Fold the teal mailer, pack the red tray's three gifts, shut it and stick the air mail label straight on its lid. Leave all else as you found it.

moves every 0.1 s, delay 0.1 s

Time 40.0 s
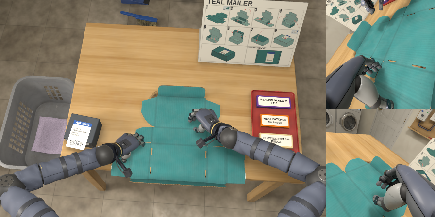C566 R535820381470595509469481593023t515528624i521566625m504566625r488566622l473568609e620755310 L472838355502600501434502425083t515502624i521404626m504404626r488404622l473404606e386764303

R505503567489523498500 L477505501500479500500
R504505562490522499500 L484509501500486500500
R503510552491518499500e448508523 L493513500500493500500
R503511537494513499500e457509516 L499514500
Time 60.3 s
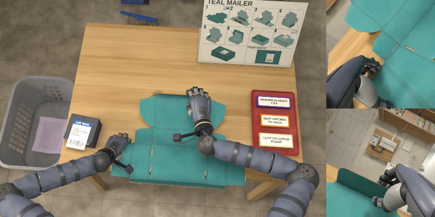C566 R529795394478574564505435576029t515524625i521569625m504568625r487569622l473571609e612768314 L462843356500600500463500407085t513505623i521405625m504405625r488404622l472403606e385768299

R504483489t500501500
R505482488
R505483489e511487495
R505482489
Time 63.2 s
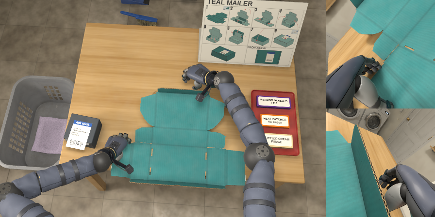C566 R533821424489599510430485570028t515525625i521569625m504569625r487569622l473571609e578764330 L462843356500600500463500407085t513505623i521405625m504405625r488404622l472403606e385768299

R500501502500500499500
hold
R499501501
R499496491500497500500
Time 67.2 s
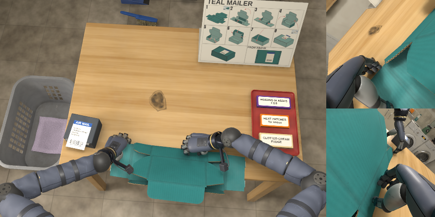C566 R534835353493600502401493508028t515525624i520568625m504569625r487569622l473571609e621766307 L462843356500600500463500407086t512506623i521405625m504405625r488404622l472403606e385768299

hold
Ri503504501
hold
hold
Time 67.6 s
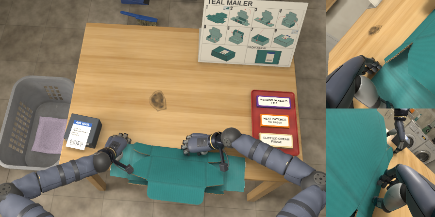C566 R535835353493600502401493508029t515525624i521569625m504569625r487569622l473571609e621766307 L462843356500600500463500407086t512506623i521404625m504405625r488404622l472403606e385768299

Lt503494501i500502500m500501500r500508500l500507503
hold
Li500500501m500499500r500498500l500499500
hold
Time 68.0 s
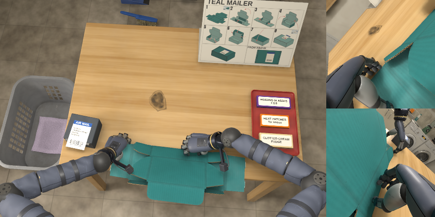C566 R535835353493600502401493508029t515525624i521569625m504569625r487569622l473571609e621766307 L462843356500600500463500407086t512506623i521405625m504405625r488410622l472408608e385768299

hold
Lt503494501i500503500m500502500r500506500l500505502
Lt503491502i500505500
Ri502504502 Lt503489502i500506500m500503500
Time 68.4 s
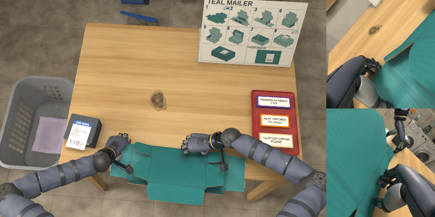C566 R535835353494600502401493508029t515525624i521569625m504569625r487569622l473571609e621766307 L462843356500600500463500407086t512506623i521404626m504405625r488405622l472404607e385768299

R499509497 Lt502490501i499504500
R499512497 Lt502492501i499501500m500499500r500493500l500494497
hold
R500511496498499498500 Lt503494501
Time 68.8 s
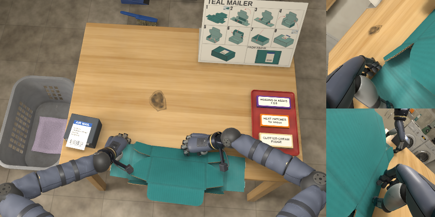C566 R534836353493600502401493509028t515525624i521569626m504569625r487569622l473571609e621766307 L462843356500600500463500407085t512506623i521405625m504407625r488410622l472409609e385768299

R500511496i502504501
Li500501500
Ri501504500 Lt503495501
hold
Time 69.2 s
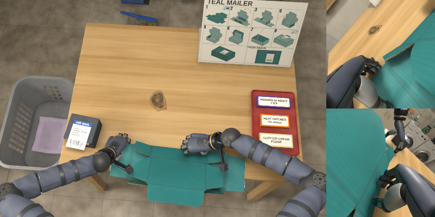C566 R534836353493600502401493509028t515525624i521568626m504569625r487569622l473571609e621766307 L462843356500600500463500407085t512506623i521404625m504406625r488404622l473407608e385768299

hold
hold
Li500503500m500501500r500508500l499503501
hold
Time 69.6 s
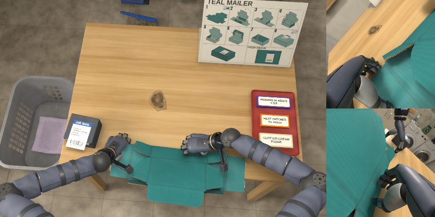C566 R534836353493600502401493509029t515525624i521569625m504569625r487569622l473571609e621766307 L462843356500600500463500407086t513506623i521404625m504406625r488404622l473407608e385768299

Ri502503501 Li500501500m500499500r500498500l499495498
Li500500501m500498501
R500504495499500498500e499495502
R499495493499502498500 Li500503500m500501500r500506500l500503501
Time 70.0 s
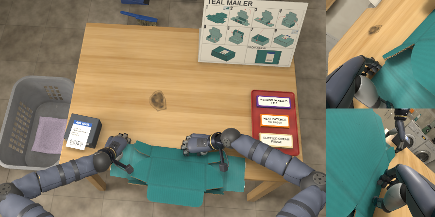C566 R534836353493600502401493509029t515525624i521569625m504569625r487569622l473571609e621766307 L462843356500600500463500407086t513506623i521404625m504406625r487406622l473407608e385768299

R497486494499503498500 Li500503500m500501500
R496478497500503499500i501502501
R496475501i500501501
R496474504i500500501
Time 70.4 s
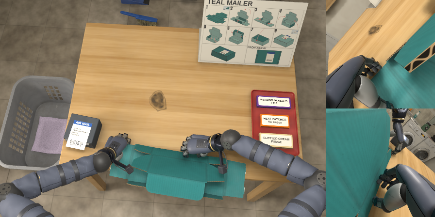C566 R534831350494600501401494512030t515525624i522571626m504569625r487569622l473571609e623762307 L462843356500600500463500407086t513507623i521406625m504406625r488411622l473412609e384768299

R496475509i499499500
R497477513i499498499e495489506
R498478516i499498499e494488507
R498481517i499498499
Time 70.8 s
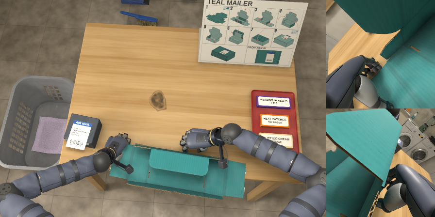C566 R533819353495600501401495513029t515525624i522570626m504569625r487569622l473571609e622757308 L462843356500600500463500407086t513507623i521406625m504406625r488411622l473412610e385768299

R498485518
R499488520
R499491520
R500492520
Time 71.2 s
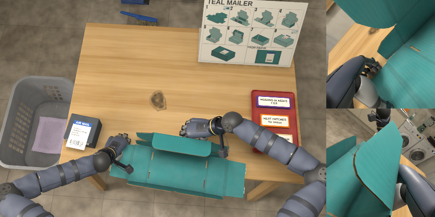C566 R532812360494600501401494513028t515525624i521569625m504569625r487569622l473571609e620754311 L462843356500600500463500407086t513507623i521406625m504406625r488411622l473412610e385768299

R500494521499501500500
R501497522
R501500522500502500500
R502500523e491497507
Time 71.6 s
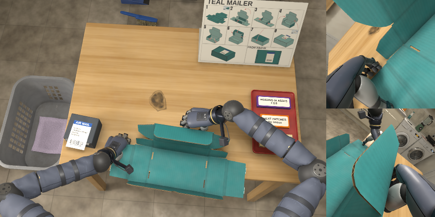C566 R533809369494600500401494513028t515525624i521569625m504569625r487569622l473571609e616754314 L462843356500600500463500407086t513507623i521406625m504406625r488411622l473412610e385768299

R504498523500502499500e491498506
R508495523e491499507
R518497519e499500501 Le499504497
R531500513e509503493
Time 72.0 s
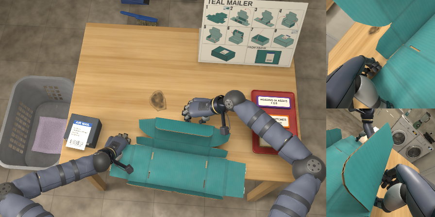C566 R535807378495600501401495516028t515525624i521569625m504569625r487569622l473571609e612754317 L462843356500600500463500407086t513507623i521406625m504407625r488411622l473412610e385768299

R543501509e516503488
R549505504e520502484
R551505500500500501500
R550505497500501501500
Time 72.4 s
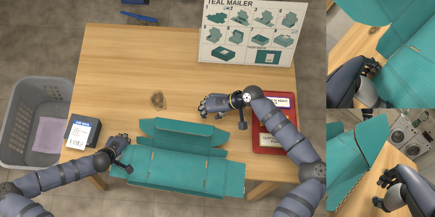C566 R553808381495600501401495516028t515525624i521569625m504569625r487569622l473571609e618755313 L462843356500600500463500407086t513507623i521406625m504406625r488411622l473412610e385767300

R544508485501505504500
R535511470502509509500
R530512460503512511500e541505443
R529512457503513512500
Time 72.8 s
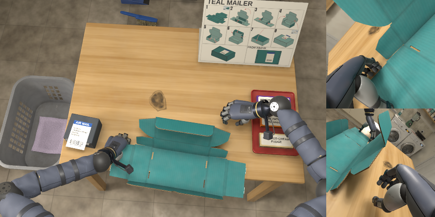C566 R572811374487599504404487523028t515525624i521569625m504569625r487569622l473571609e631758298 L462843356500600500463500407086t513507623i521406625m504407625r488411622l473412610e385767300

R521509468501509509500
R508505487500504504500
hold
R498501503
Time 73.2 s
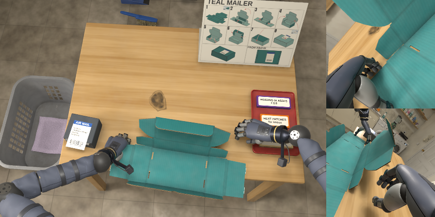C566 R581814360476597510410474535028t515525624i521568625m504569625r487569622l473571609e641759278 L462843356500600500463500407085t512507623i521406625m504406625r488411622l473412610e385767300

hold
hold
hold
R499500501
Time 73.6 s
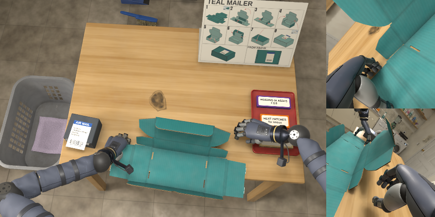C566 R580814361476597510410474535028t515525624i521568625m504569625r487569622l473571609e641759279 L462843356500600500463500407086t513507623i521406625m504407625r488411622l473412610e385767300

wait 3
Rt506502500i501506501m500501500
Rt530516497i502527500m499512503r500507501l499502500
Rt548536484i504554489m499547501r499521502l496512499
Rt546553467i505562476m500564491r497551494l491529494
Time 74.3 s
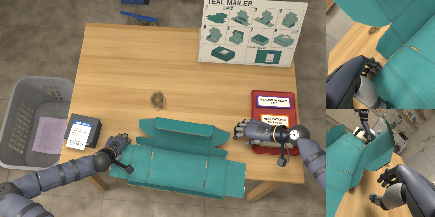C566 R580814360476597510410474535033t532532624i522585627m504575627r487573622l472572609e641759278 L462843356500600500463500407086t513507623i521406625m504407625r488411622l473412610e385767300

R499501501t519560456i504546474m501563479r496563480l489543483
Rt491549462m501539479r497547480l491538478
Rt487528479i501506494l497518488
Rt491511492i500498502m500508493r499508492l500505495
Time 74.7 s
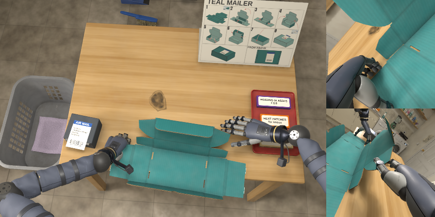C566 R580814360476597510410474535031t562598578i526640601m504647609r483637606l461617592e641759278 L462843356500600500463500407086t513507623i521406625m504407625r488411622l473412610e385767300

Rt498496506i501490509m500474515r500492505l500498502
Rt493488514i502484513m500418513r503443517l502477513
Rt485481517i503480514m501393474r507403491l511434506
Rt476480514i502479512m501421444r507412451l516422473
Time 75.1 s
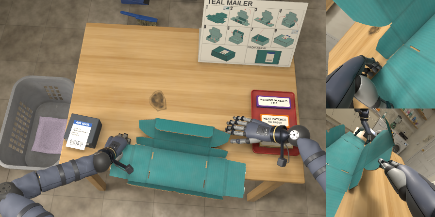C566 R580814360476597510410474535001t553595585i528628611m504595626r484606619l463606599e641759278 L462843356500600500463500407086t513507623i521406625m504407625r488411622l473412610e385767300

Rt482488506m501469445r505454439l512445452
Rt490493503l507481460
Rt499498499i500497502m500501491l503500485
Rt500498500l501501495
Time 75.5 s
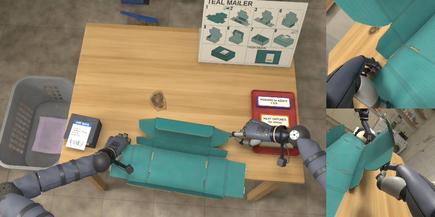C566 R580814360476597510410474535000t533580595i529611620m505540566r490537560l477536559e641759278 L462843356500600500463500407086t513507623i521406625m504407625r488411622l473412610e385767300

R500507501l500502497
R502516500500501500500t500498500
R502523500500502501500t500499500l500500499
R502526499
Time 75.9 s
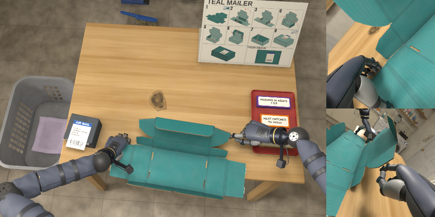C566 R581818360476597510410474536000t533578594i529610622m505541564r490537559l478538555e641760278 L462843356500600500463500407086t513507623i521406625m504407625r488411622l473412610e385767300

R501531498499502500500
R500537497499503500500
R497539496e497511502
R496538495500502499500
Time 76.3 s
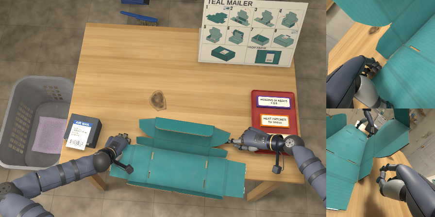C566 R581833358475596510412473539000t533578594i529610622m505541564r490537559l478537555e641765278 L462843356500600500463500407086t513507623i521406625m504407625r488411622l473412610e385767300

R496526493
R497510491
R497497485
R496493474
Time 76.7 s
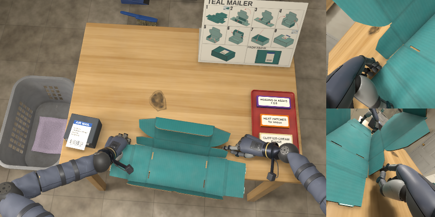C566 R580841354476597511412474540000t533578594i529610622m505541564r490537559l478537555e640768277 L462843356500600500463500407086t513507623i521406625m504407625r488411622l473412610e385767300

R491493469500503500500
R483495471500506500500
R478498476500509500500
R477501481500512499500i500501499
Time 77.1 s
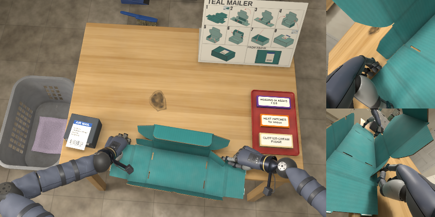C566 R575838341477597512415474546000t533578594i529609622m505541564r490537559l478537555e644764268 L462843356500600500463500407086t513507623i521406625m504407625r488411622l473412610e385767300

R478502485499512499500e501488502
R483501491499510499500e500489506
R487501495499507500500i501502499e499495506
R489502495498505500500
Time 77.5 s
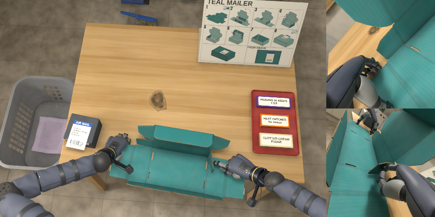C566 R567839336481597516423475559000t533578594i528609621m505541564r490537559l478537555e645759267 L462843356500600500463500407086t513507623i521406625m504407625r488411622l473412610e385767300

R489501497498506499500
R489501497499506498500
R490502498499507498500i502501500
R482503497498511498500
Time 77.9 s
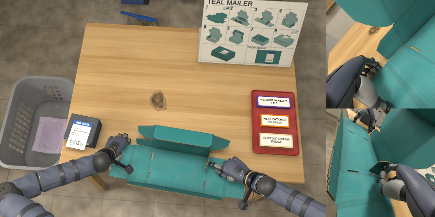C566 R563839333483597515429477566000t533578594i528610621m505541564r490537559l478537555e644762267 L462843356500600500463500407086t513507623i521406625m504407625r488411622l473412610e385767300

R472504497496517497500
R469503501495520495500
R472501507493519494500
R477500512491518494500
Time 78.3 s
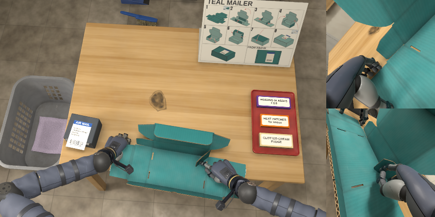C566 R552840333492599512446486583000t533578594i529610621m505541564r490537559l478537555e640774271 L462843356500600500463500407086t513507623i521406625m504406625r488411622l473412610e385767300

R479500515490518494500i500502499
R485501512492513496500
R493500507496506498500
Ri499501500
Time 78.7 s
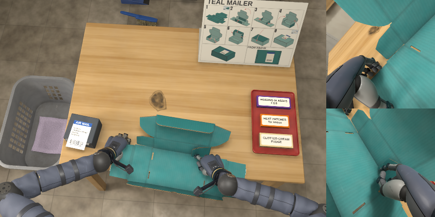C566 R545840337499600500465499594000t533578594i530610621m505541564r490537559l478537555e630785285 L462843356500600500463500407086t513507623i521406625m504407625r488411622l473412610e385767300

hold
hold
Ri499500500
hold
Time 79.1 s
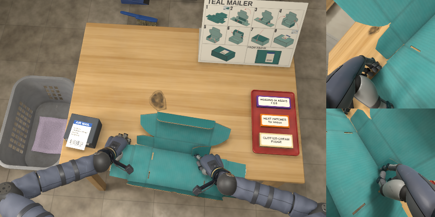C566 R545840337500600500466500594000t533578594i529611621m505541564r490537559l478537555e630785286 L462843356500600500463500407086t513507623i521406625m504407625r488411622l473412610e385767300

Re499504497
Re497514490
Ri499500500e495522485
Re493525483
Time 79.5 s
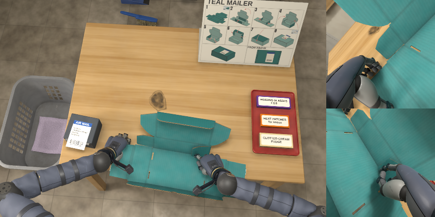C566 R545840337500600500466500594000t533578594i529610621m505541564r490537559l478537555e629787284 L462843356500600500463500407086t513507623i521406625m504407625r488411622l473412610e385767300

Ri500499500e491526482
Re489527482
Re487527481
Re484527481
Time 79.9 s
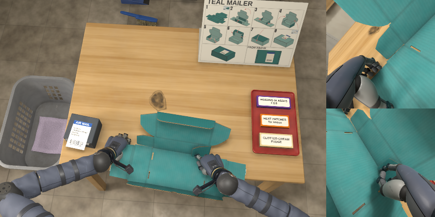C566 R545840337500600500466500594000t533578594i528609621m505541564r490537559l478537555e625799276 L462843356500600500463500407086t513507623i521406625m504407625r488411622l473412610e385767300

Re481527480
Ri500501500e479527480
Re476527480
Ri500502500e472527480
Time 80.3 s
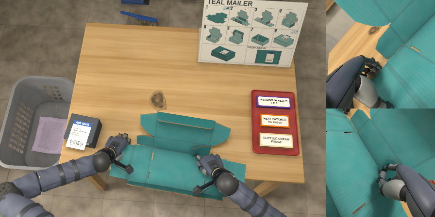C566 R545840337500600500465500594000t533578594i529609622m505541564r490537559l478537555e617810268 L462843356500600500463500407086t513507623i521406625m504407625r488411622l473412610e385767300

Re469526480
Re466524481
R500501502i501502499e463522482
Ri501502499e460520483
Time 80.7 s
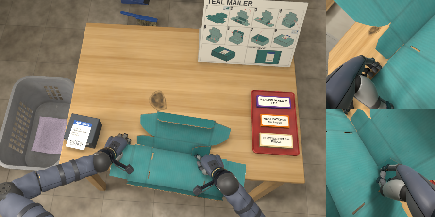C566 R545840337499600500465500594000t533578594i529610622m505541564r490537559l478537555e604822259 L462843356500600500463500407086t513507623i521406625m504407625r488411622l473412610e385767300

R504502498502496501500e477512477
R514503490507486503500e515495466
R524503487511479505500
R529502491511478507500
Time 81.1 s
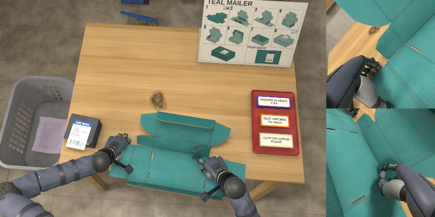C566 R550841334496600507453492588000t533578594i530612621m505541564r490537559l478537555e597826248 L462843356500600500463500407086t513507623i521406625m505407625r488411622l473412610e385767300

R531501498508479506500i499499500
R531500505506480505500
R529499507504481504500i499499500e536469505
R527499503502482503500i500499500e526475506
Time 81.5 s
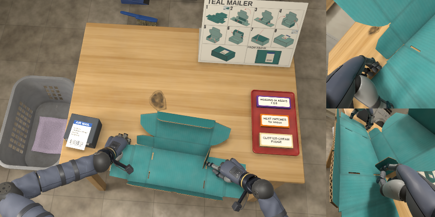C566 R563841334484597516429477567000t533578594i529610621m505541564r490537559l478537555e619811240 L462843356500600500463500407086t513507623i521406625m504407625r488411622l473412610e385767300

R526500490501483502500e520477496
R526502470500485501500e518474477
R526505455500486500500e513474464
R525506451500487500500
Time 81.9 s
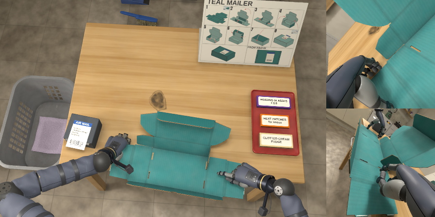C566 R575841325478597513416474548000t533578594i529610621m505541564r490537559l478537555e629799237 L462843356500600500463500407086t513507623i521406625m504407625r488411622l473412610e385767300

R518506454499488499500
R506506458499488498500
R490504464499489498500
R472502473497490497500
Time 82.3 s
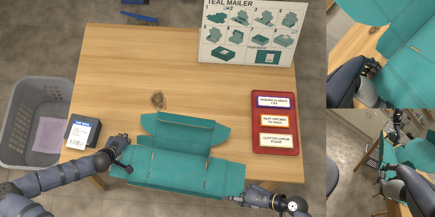C566 R580843305477597510409475532000t533578594i529610621m505541564r490537559l478537555e630791221 L462843356500600500463500407086t513507623i521406625m504407625r488411622l473412610e385767300

R468500486497493497500
R482498499
R496496507
R502495512
